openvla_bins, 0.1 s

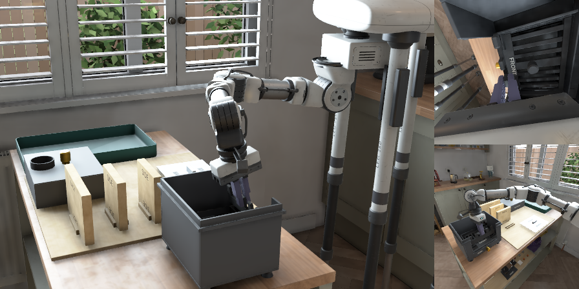R 64 134 1301, 20 88 42, -88 36 -32, 8. Base. Camera 711, 1 -94 -33

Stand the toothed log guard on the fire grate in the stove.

131 131 130 128 129 128 0 128 128 128
